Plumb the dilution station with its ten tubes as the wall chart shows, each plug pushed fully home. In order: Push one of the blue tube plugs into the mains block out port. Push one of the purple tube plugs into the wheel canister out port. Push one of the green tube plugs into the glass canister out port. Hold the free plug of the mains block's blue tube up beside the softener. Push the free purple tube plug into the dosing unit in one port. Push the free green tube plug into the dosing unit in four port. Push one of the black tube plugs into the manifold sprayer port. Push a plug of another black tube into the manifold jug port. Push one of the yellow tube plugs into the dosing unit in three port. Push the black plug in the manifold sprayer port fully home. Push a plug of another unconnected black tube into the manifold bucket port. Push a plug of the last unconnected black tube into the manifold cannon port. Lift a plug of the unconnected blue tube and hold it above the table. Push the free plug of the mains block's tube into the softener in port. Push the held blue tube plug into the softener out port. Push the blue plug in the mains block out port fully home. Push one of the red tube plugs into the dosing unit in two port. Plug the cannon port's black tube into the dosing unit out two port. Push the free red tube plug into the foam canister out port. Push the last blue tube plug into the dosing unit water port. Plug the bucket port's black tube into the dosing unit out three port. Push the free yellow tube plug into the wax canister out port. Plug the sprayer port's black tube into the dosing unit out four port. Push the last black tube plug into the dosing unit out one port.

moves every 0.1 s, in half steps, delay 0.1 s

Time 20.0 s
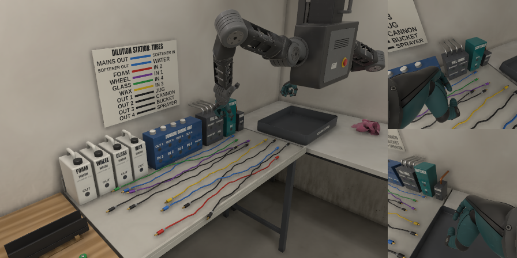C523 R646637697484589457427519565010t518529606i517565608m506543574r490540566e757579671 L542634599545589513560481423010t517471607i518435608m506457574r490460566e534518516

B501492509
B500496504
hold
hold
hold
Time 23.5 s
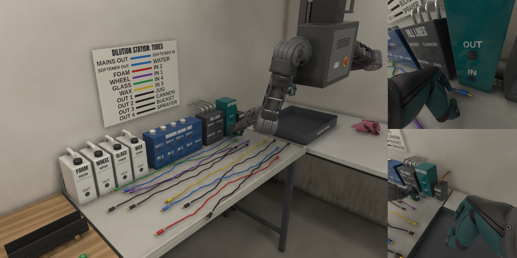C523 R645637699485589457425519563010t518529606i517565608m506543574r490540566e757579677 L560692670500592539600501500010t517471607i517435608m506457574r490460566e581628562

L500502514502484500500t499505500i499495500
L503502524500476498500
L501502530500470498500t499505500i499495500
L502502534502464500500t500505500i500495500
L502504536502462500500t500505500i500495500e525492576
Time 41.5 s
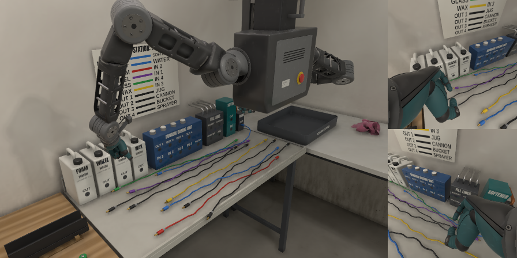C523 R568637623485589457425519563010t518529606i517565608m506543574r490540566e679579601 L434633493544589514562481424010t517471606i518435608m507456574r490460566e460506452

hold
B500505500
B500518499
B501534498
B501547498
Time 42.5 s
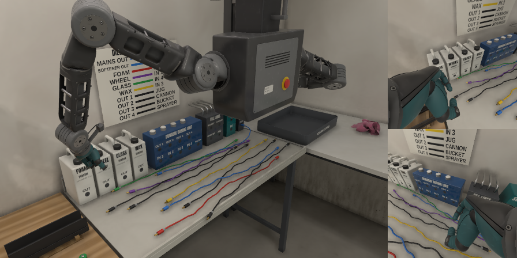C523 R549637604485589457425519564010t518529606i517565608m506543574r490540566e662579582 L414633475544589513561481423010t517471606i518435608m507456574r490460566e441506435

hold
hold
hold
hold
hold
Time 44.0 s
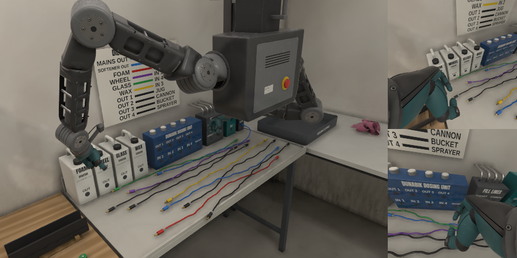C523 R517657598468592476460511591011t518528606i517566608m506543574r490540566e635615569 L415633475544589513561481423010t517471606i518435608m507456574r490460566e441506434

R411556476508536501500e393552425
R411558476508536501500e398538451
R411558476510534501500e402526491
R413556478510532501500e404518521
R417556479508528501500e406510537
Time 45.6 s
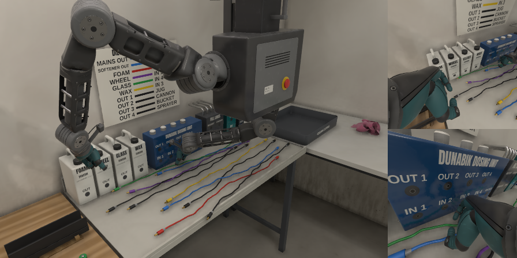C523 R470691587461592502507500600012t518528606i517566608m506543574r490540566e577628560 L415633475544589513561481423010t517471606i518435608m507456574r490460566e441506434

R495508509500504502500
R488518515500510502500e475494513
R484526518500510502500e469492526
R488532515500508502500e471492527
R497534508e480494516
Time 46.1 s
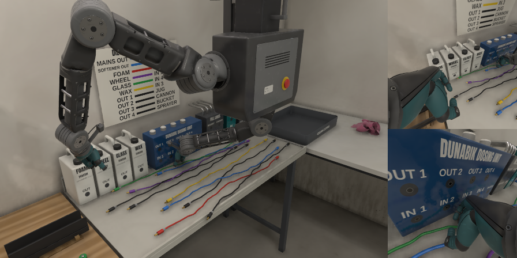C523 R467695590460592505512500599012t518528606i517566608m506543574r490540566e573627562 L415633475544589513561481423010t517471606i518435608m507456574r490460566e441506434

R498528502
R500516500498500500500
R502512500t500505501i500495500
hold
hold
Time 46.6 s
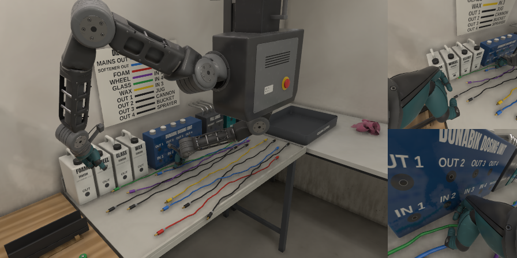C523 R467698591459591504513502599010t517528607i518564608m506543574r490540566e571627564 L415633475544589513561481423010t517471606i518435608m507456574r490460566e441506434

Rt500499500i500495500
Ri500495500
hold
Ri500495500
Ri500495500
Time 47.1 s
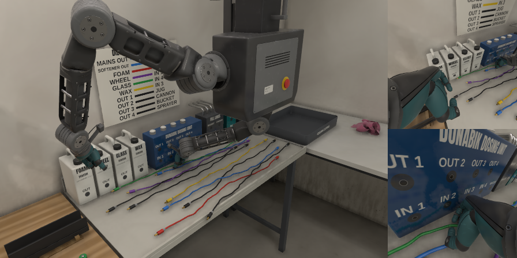C523 R467698591459591504513502599007t517528606i518558608m506543574r490540566e571627564 L415634475544589513561481423010t517471606i518435608m507456574r490460566e441506434

hold
Ri500495500
hold
Ri501496499
hold
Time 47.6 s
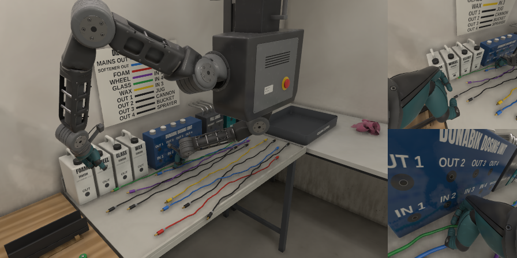C523 R467698591459591504513502599004t517528606i519551608m506543574r490540566e571627564 L415633475544589513561481423010t517471606i518435608m507456574r490460566e441506434

Rt501509497i501493496m500500499r500500499
Rt502517493i503487491m500500497r500500497
R502512500t503523489i504483487
R502508500t502522488i504483486m500500497r500500497
R508492499502498500500t502521488i505482486m500500497r500500497
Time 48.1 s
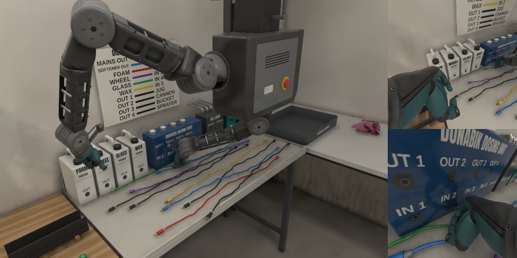C523 R467698591459591504513502599000t519534606i520549606m506543572r490540563e570627564 L415633475544589513561481423010t517471606i518435608m507456574r490460566e441506434

R512472499502494500500t502521487i505481485m500500497
R516444498502488500500t502520487i504482485m500500497r500500497
R518426496500484500500t501517490i503486489m500500497r500501497
R524420495500482500500t501513493i503489492m500500497e553504526
R527424493500482500500t501515491i503488490m500500497r500501498e551500526
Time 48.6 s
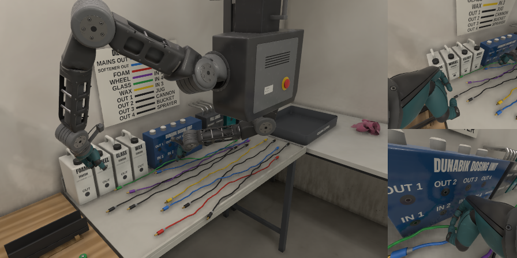C523 R471686590459591501504501600000t518534608i520548608m506543567r490541558e579628566 L415633475544589513561481423010t517471606i518435608m507456574r490460566e441506434

R533432486500484500500t501517489i503486488m500500497r500501498e553500520
R540442479500484500500t502519487i504484486m500501498e556500516
R551452472500484500500t502521486i504483484m500501498r500501499e564498515
R561460467500484500500t502523484i505481482m500501499r500501499e572494512
R570472458500482500500i505481483m500501499e578490509
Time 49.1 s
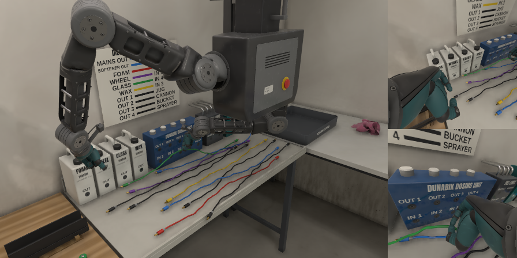C523 R482670584460591495489501599000t518534607i520548608m506544563r490542556e594628572 L415633475544589513561481423010t517471606i518435608m507456574r490460566e441506434

R575480453500482500500e582484509
R579484451500484500500e582480509
R579484451500484500500e580476509
R577484453500484500500e578472511
R572484456500484500500e570470512
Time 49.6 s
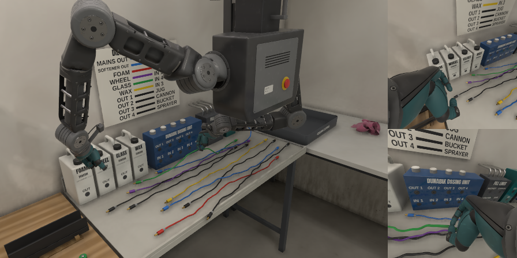C523 R502664571461591489473500596000t518535608i520548608m506545562r490543555e615624574 L415633475544589513561481423010t517471606i518435608m507456574r490460566e441506434

R555488466500488500500t502520487i504484486r500501500e553474510
R538492476500492500500t501515491i503488490m500500499r500501499
R519496488t500512493i502490492
hold
Rr500500501
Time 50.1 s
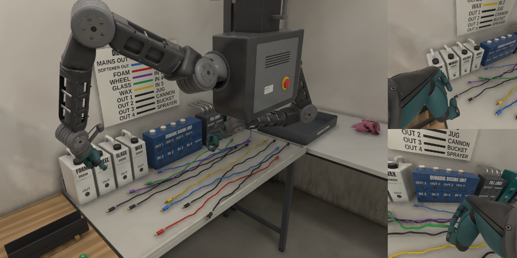C523 R513662564462591486466500594000t518534608i520548608m506545562r490544555e627618576 L415633475544589513561481423010t517471606i518435608m507456574r490460566e441506434

Rm500500501
hold
R500500500
hold
hold
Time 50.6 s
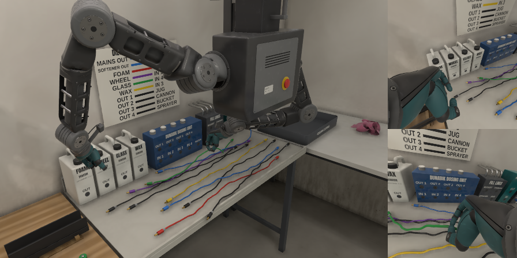C523 R513662564462591486466500594000t518534608i520548608m506545562r490544556e627618576 L415633475544589513561481423010t517471606i518435608m507456574r490460566e441506434

R500518498500496500500 L513500511
R498538498500492500500 L527500525
R498558498500488500500 L545502541
R498570496500486500500 L558502554
R497578494500484500500t500514492e491500513 L569502561
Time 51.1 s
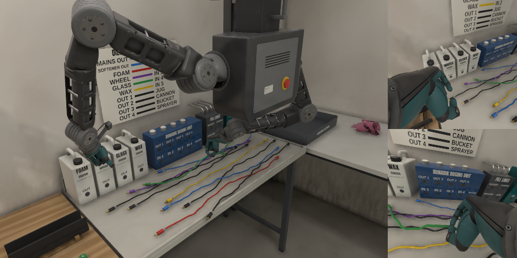C523 R512671564463591484460500592000t518534608i520548608m506545563r490544556e627617577 L422634482544589513561481423010t517471606i518435608m507456574r490460566e442506433

R497580494500482500500t501516491i503487490e487502513 L574500564
R498580496500482500500t501518489i503486488e487504510 L574500568
R497576494500484500500t502520487i504484486e486506504 L574502566
R497560494500488500500t502522486i504483485e486506502 L569502561502498500500
R498540498500492500500t502522485i504482484 L561500556
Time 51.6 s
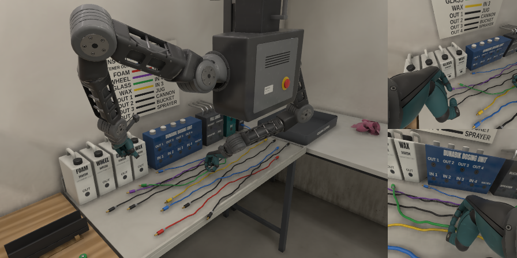C523 R512692562466592479447500585000t518534608i520548608m506545563r490544556e624618579 L441634499544589513561481423010t517471606i518435608m507456574r490460566e443512425

R500520500t501516489i503489489m500500502r500498502 L547500543
R500504500500498500500t500509495i500499496m500498507r500499505 L531500529
R494482499t499496499i498515500m500499510r500497507 L516500514
R488462501t499501499i499509500m500499508r500499506
R483446508t499492500i498515501m500500505r500499505
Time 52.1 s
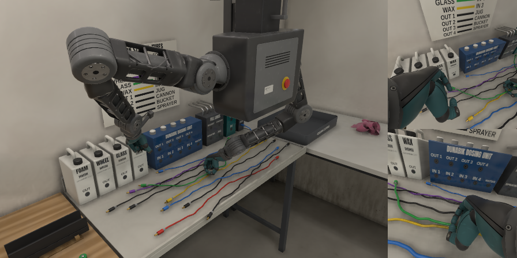C523 R511693562466591478444500583000t518535606i519556607m507543571r490541561e623619579 L451634507544589514562481424010t517471606i518435608m507456574r490460566e443524417

R481442512i499507500r500499504
R483446526500504500500t500495500i499505500
R483454544500506500500e495492529
R483464564500508500500e494488537
R484472576500510500500e494486537
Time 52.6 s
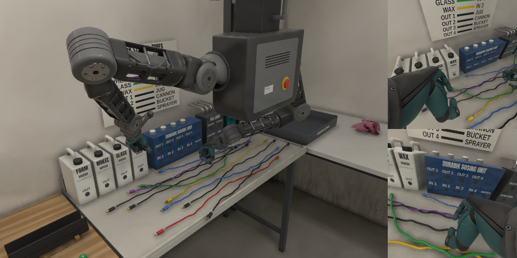C523 R507681568466591478446500584011t517529606i517565607m507543574r490540566e622617584 L451634507544589514562481424010t517471606i518435608m507456574r490460566e443524417

R489482566500510500500
R493488547500506500500
R497496525
R499498508
hold
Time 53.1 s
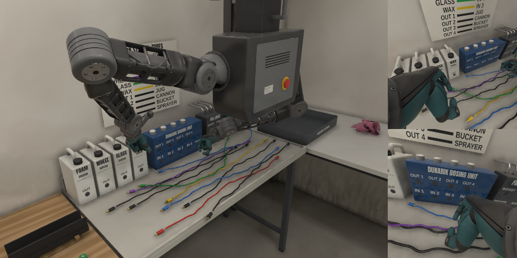C523 R504676582464591480451500587011t517529606i517566607m507543574r490540566e621615590 L451634507544589514562482424010t517471606i518435608m507456574r490460566e443524417

hold
hold
B500505500
B500514500
B500526500
B500537500
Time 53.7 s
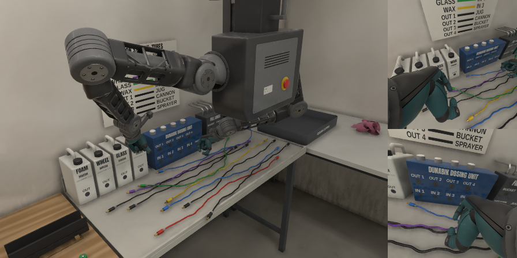C523 R503676581465591481451500587011t517529606i517566607m507543574r490540566e620615588 L449634506544589514562482424010t517471606i518435608m507456574r490460566e441524416

B500546499
B500554499
B500560499
B500565500
B500568500
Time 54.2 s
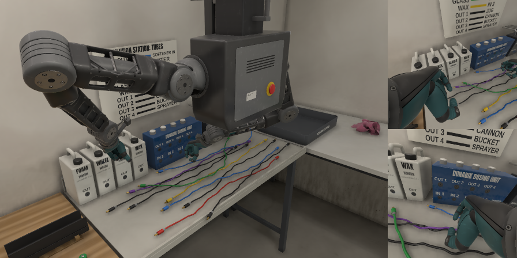C523 R485676563464591481451500587011t517529606i517566607m507543574r490540566e602615571 L431634488544589514562482424010t517471606i518435608m507456574r490460566e423524398

B500569499
L500500500 B500568499
B500566499
B500563499
B500557499
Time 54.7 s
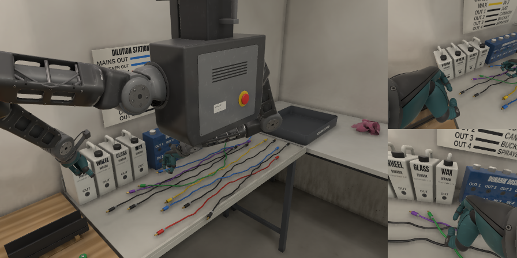C523 R459676538464591481452500588011t517529606i517566607m507543574r490540566e576615545 L405634463544589514562482423010t517471606i518435608m507456574r490460566e397524373

B500550500
B500541500
B500531500
B500521500
B500510500
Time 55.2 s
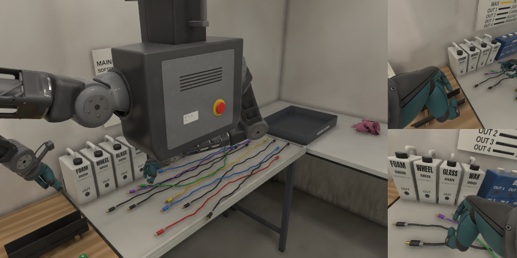C523 R442676521464591481452500588011t517529606i517566607m507543574r490540566e559615528 L388634447544589514561482423010t517471606i518435608m507456574r490460566e379524356

hold
hold
hold
hold
hold
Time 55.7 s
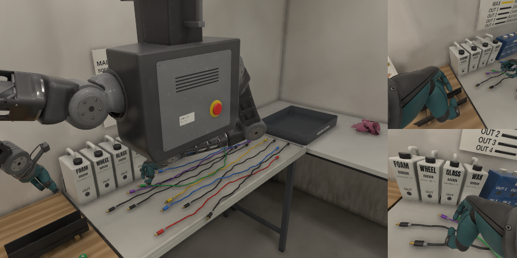C523 R440676519464591481452500588011t517529606i517566607m507543574r490540566e557615526 L386634445544589514561482423010t517471606i518435608m507456574r490460566e377524355

hold
R493510509
R484522518
R473534527
R466544534500500498500
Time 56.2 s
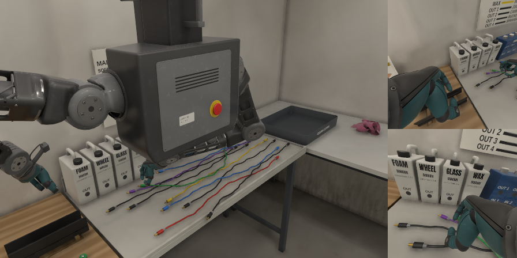C523 R439677520464591481452500588011t517529606i517566607m507543574r490540566e555616526 L386634444544589514561481423010t517471606i518435608m507456574r490460566e377524355

R462548538
R466544536502498498500
R475534527
R482524518
R491514511
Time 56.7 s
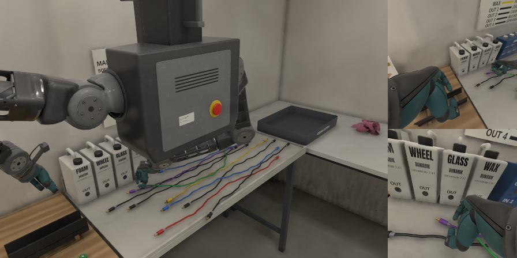C523 R429689530466592481451500587011t517529606i517566607m507543574r490540566e546619526 L385634444544589514561482423010t517471606i518435608m507456574r490460566e377524355

hold
hold
hold
hold
R486508498500506500500e483506496
R473516497498512500500
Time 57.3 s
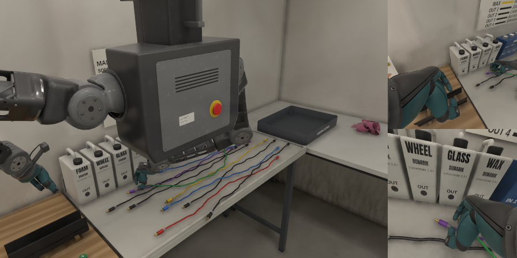C523 R428691531466592481451500587011t517529606i517566607m507543574r490540566e544619526 L385634444544589514561482423010t517471606i518435608m507456574r490460566e377524355

R467524496498512502500
R475532497500510502500
R488534499
R494530499500502500500
R502524500t500505500i500495500
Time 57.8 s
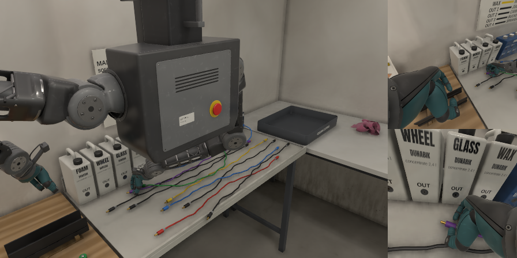C523 R421697531463591484458500591011t517529606i517566607m507543574r490540566e536623521 L385634444544589514561482423010t517471606i518435608m507456574r490460566e377524355

hold
hold
Rt499499500i500496501
Ri500496501
R504512500i500496501
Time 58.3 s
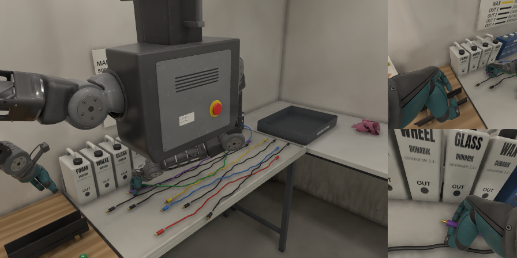C523 R421698531463591483459501591007t518530606i518561607m507543574r490540566e535624521 L386634445544589514561482423010t517471606i518435608m507456574r490460566e377524355

Ri500496500
Ri501496500
Ri500496500
Rt499501500i500500501
Rt500509497i501494496m500500499r500501498
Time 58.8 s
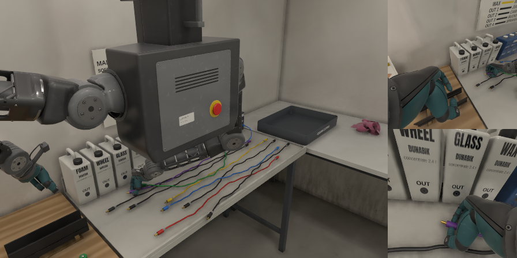C523 R421698531463591483459500591006t519528606i519555607m507543574r490540566e535624521 L385634445544589514561482423010t517471606i518435608m507456574r490460566e377524355

Rt501517493i503487492m500500497r500500497
R504508500t501522489i504482487r500500497
R504490502t501521489m500500497r500500497
R502470500502502500500i504481488m500500497r500500497
R498456498498506500500i504480487m500500497r500500497
